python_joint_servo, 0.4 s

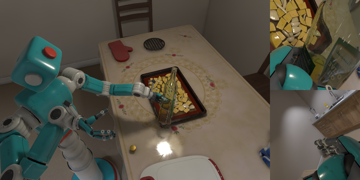R joints 100 35 -69 131 -162 87 -6, 382 -11 1223, 67 73 12, 74 -66 -11, 63, tips 10 -8 81, 14 69 82, 3 70 83, -8 70 80, -19 69 68. L joints 9 34 16 98 16 -53 150, 412 379 926, 100 -4 -8, 3 -66 75, 59, tips 10 0 83, 13 -70 81, 2 -67 82, -9 -67 81, -19 -67 69. Torso joints 364. Camera 636 -228 1681, -39 57 -72, 86 51 -7
right.servo_j([1.741, 0.614, -1.206, 2.280, -2.831, 1.526, -0.102])
right.gripper.move(0.063)
right.move_thumb(0.010, -0.008, 0.081)
right.move_index(0.014, 0.069, 0.082)
right.move_middle(0.003, 0.070, 0.083)
right.move_ring(-0.008, 0.070, 0.080)
right.move_little(-0.019, 0.069, 0.068)
left.servo_j([0.153, 0.597, 0.275, 1.709, 0.276, -0.917, 2.617])
left.gripper.move(0.059)
left.move_thumb(0.010, 0.000, 0.083)
left.move_index(0.013, -0.070, 0.081)
left.move_middle(0.002, -0.067, 0.082)
left.move_ring(-0.009, -0.067, 0.081)
left.move_little(-0.019, -0.067, 0.069)
torso.move(0.364)

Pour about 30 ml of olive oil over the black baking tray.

right.servo_j([1.741, 0.614, -1.207, 2.281, -2.833, 1.527, -0.101])
left.servo_j([0.296, 0.395, 0.458, 1.544, 0.176, -0.906, 2.614])
left.gripper.move(0.044)
left.move_thumb(0.015, -0.044, 0.074)
left.move_index(0.013, -0.040, 0.083)
left.move_middle(0.003, -0.054, 0.082)
left.move_ring(-0.008, -0.061, 0.082)
left.move_little(-0.019, -0.068, 0.069)
